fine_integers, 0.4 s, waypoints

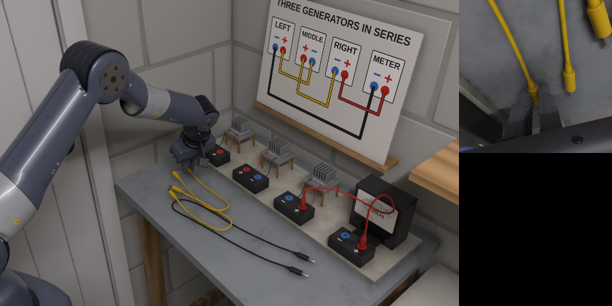R 652 -132 15, 22 30 -93, -80 60 0, 11. Camera -298 -570 760, 79 26 -56, 32 -95 0
65156,-13159,1486,-12446,24968,2407,1059

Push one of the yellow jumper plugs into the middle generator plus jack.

65056,-13480,3182,-12573,24911,1989,0
